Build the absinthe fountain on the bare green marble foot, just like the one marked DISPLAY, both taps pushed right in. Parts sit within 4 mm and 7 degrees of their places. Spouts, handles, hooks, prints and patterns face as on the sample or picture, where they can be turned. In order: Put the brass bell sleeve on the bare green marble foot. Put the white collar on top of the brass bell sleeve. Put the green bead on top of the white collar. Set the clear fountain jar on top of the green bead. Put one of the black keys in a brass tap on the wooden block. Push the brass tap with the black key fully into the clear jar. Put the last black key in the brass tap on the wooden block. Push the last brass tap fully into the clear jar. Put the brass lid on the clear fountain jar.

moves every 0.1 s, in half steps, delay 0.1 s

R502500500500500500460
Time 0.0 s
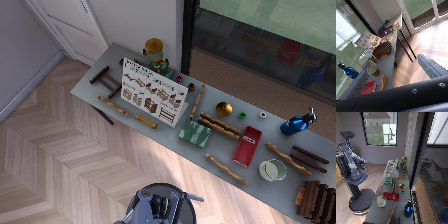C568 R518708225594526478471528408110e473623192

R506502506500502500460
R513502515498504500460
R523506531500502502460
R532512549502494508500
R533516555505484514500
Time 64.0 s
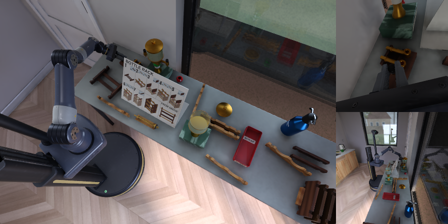C568 R409761465579561501501500400015e360674396

R506496496500464500500
R506496496500466500500
R504498496500466500500
R504498496500466502500
R504498496500466502500
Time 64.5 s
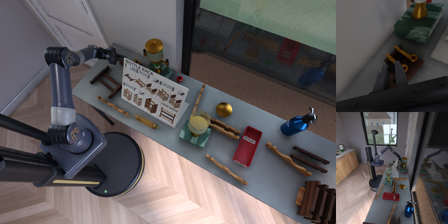C568 R410761464574562526534500406015e362664390

R504498496502464500500
R504498496502464500500
R504498494500464500500
R502498494500466500500
R502498496500468502500
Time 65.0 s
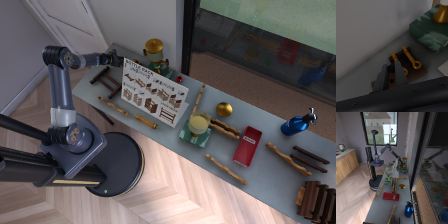C568 R411761463561561550563500422015e367657384

R502498496500472502500
R502498494500480500500
R500498496500488500500
R500498498502494500500
hold
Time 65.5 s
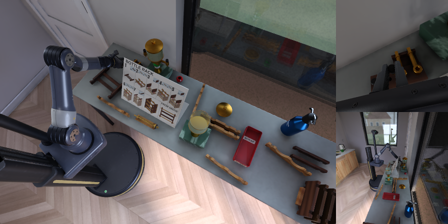C568 R411761463552562559575500434015e371655381

hold
hold
R510498490
R521498481
R535496470500500500500
R542496464
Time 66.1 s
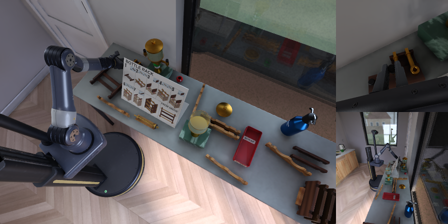C568 R414761460552562559575500434015e373654380

R538502466
R529506473
R515512483
R506516494
R502518498
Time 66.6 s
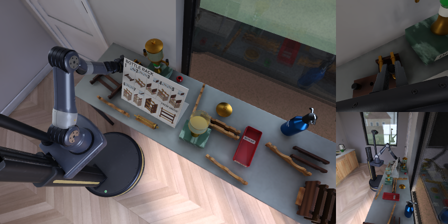C568 R422763454552562559575500434015e378654379

R500516500
R500516498
R500516498
R502514500
R502510500
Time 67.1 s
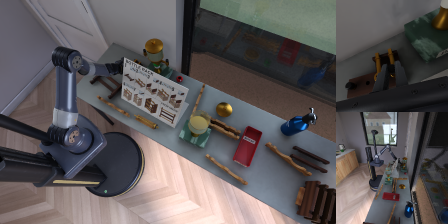C568 R422767454552561559575500434015e379657381

hold
hold
R500504498
R500500496
R500498496
hold
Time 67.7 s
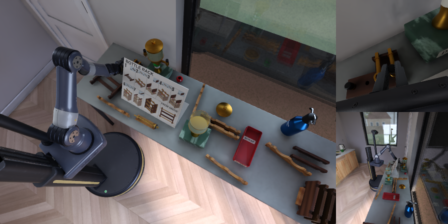C568 R422767454552562559575500434015e379657381

hold
R500498498500500500513
hold
hold
hold
R500506498
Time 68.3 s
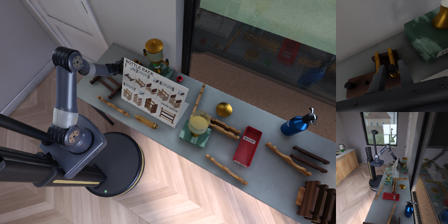C568 R422767454552562559575500434028e379657381

R500518498
R500524498
R500526498
R502518498
R502508496
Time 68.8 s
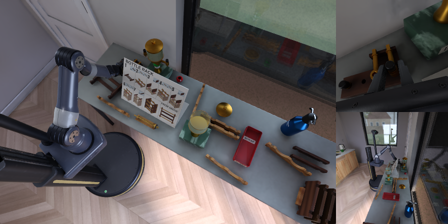C568 R422773454552562559575500434028e380661384

hold
R500498498
R500498498500500500472
hold
R500498498
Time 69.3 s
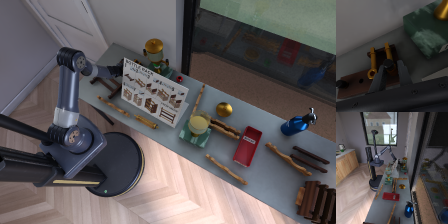C568 R422773454552562559575500434021e380661384

hold
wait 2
R500488498
R500474498
R500458498
R498448496
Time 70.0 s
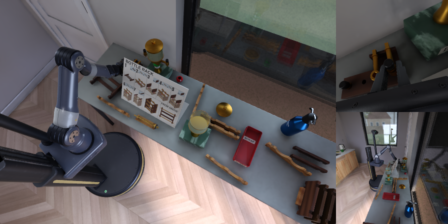C568 R422768454552562559575500434020e379658381

R490434494500506500500
R482420495500512500500
R478412491500516500500
R479408483500516500500
R485402473500518500500
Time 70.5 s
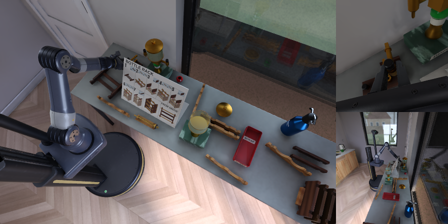C568 R417744452559562552567500425020e371644370

R490400464500520500500
R494400458500520500500
R496398454500520500500
R500402452500520500500
R502402448500522500500
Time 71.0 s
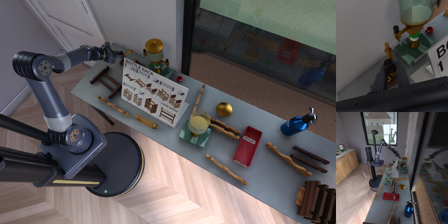C568 R416720441566562542553500415020e363631351

R509408442500522500500
R519414433500524498500
R534432422500526498500
R546450414500528500500
R556472407500528500500
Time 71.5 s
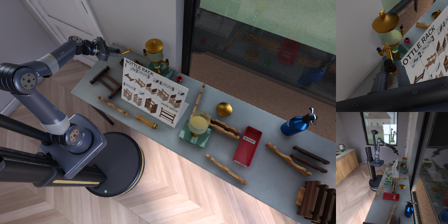C568 R422700422574562526533500406020e360625334

R564492405498528500500
R566510411498526498500
R568520415500526498500
R568528415500524500500
R568534419500522500500
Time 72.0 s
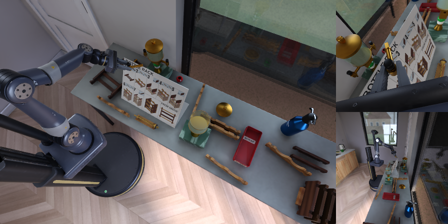C568 R440702398578562507509500400020e362624328

R567538423500520500500
R567542423500520500500
R567544425500520498500
R567546427500520498500
R567546427500520500500
